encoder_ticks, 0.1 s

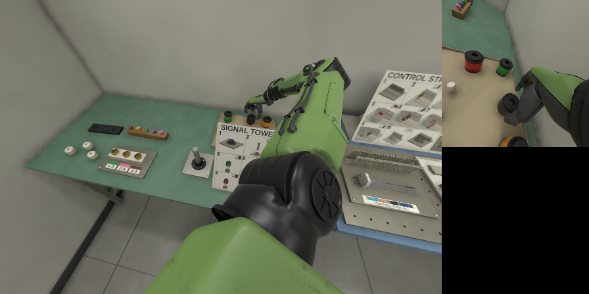R joints -54 94 55 35 99, 351 -676 72, -1 5 -100, 100 -6 -1, 41, tips 15 8 124, 15 85 125, 6 43 75, -10 40 66. Torso joints 658. Base. Head -52 54. Camera 95 -58 644, 36 -46 -81, -79 -61 0
1438,3121,2675,2446,3175,41,15,8,124,15,85,125,6,43,75,-10,40,66,658,0,0,2048,1456,2662

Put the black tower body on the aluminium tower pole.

1439,3106,2726,2342,3187,37,15,12,124,15,81,125,6,43,75,-10,40,66,658,0,0,2048,1457,2662
